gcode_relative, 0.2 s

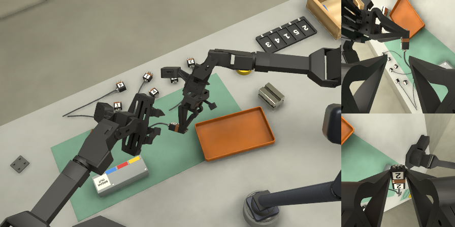R 247 126 185, -40 62 -68, -54 44 71, 24. L 255 188 240, 32 -58 -75, -53 55 -65, 38. Camera -310 275 1227, 50 -11 -86, -35 -93 -9

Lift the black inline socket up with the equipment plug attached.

T1 G91 G1 X0.0 Y0.0 Z0.0 A0.0 B0.0 C0.0 S14.3
T2 G91 G1 X-0.7 Y-1.0 Z-3.3 A-0.1 B0.0 C0.9 S38.1
